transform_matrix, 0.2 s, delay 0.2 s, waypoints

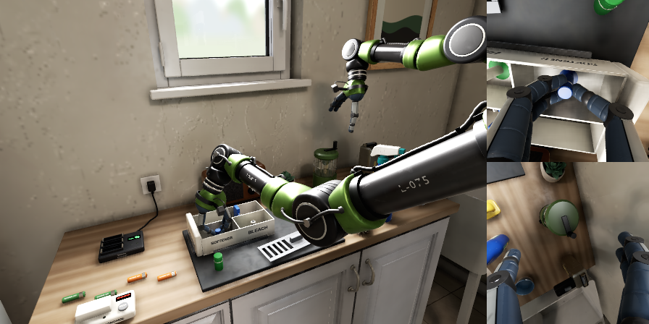R 815 -106 332, 38 5 -92, 92 -15 37, 126, tips 0 -75 146, 12 74 147, -12 74 147. L 679 444 57, 1 -9 -100, -6 99 -9, 5, tips 0 12 143, 12 -10 146, -12 -11 146. Camera 5 574 533, 89 -30 -35, -33 -94 -5
right matrix: 0.126 0.917 0.378 0.815 0.987 -0.155 0.047 -0.106 0.102 0.367 -0.925 0.332; gripper: 0.126; thumb: 0.000 -0.075 0.146; index: 0.012 0.074 0.147; middle: -0.012 0.074 0.147
left matrix: -0.998 -0.059 0.007 0.679 -0.059 0.994 -0.087 0.444 -0.002 -0.087 -0.996 0.057; gripper: 0.005; thumb: 0.000 0.012 0.143; index: 0.012 -0.010 0.146; middle: -0.012 -0.011 0.146

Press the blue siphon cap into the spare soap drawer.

right matrix: 0.127 0.919 0.373 0.816 0.987 -0.156 0.047 -0.105 0.102 0.362 -0.927 0.332
left matrix: -0.998 -0.058 0.002 0.678 -0.058 0.993 -0.104 0.444 0.004 -0.104 -0.995 0.053; gripper: 0.000; thumb: 0.000 -0.015 0.129; index: 0.012 0.012 0.135; middle: -0.012 0.011 0.135
